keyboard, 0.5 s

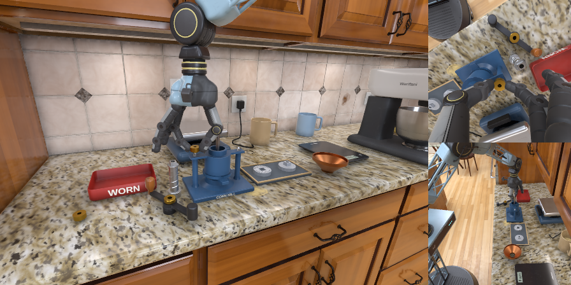R -48 181 527, -1 100 0, -99 -1 14, 19, tips 0 -22 175, 30 95 176, 0 20 177, -30 97 176. Camera 1234, 0 31 95, 100 -2 0

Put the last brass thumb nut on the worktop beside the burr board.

> d3 r40 e7 x14
